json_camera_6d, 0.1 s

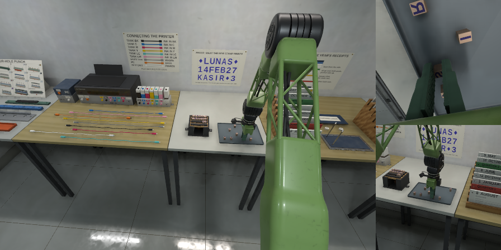R 345 90 1112, 0 77 64, 6 -64 76, 13. Base. Camera 794, 0 -77 -64
{"arm": {"position": [0.345, 0.090, 1.112], "rotation": [-0.998, -0.043, 0.045, 0.063, -0.642, 0.764], "gripper": 0.013}, "base": [0.000, 0.000, 0.000]}

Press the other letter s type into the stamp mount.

{"arm": {"position": [0.343, 0.079, 1.103], "rotation": [-0.998, -0.043, 0.046, 0.063, -0.642, 0.764], "gripper": 0.000}, "base": [0.000, 0.000, 0.000]}
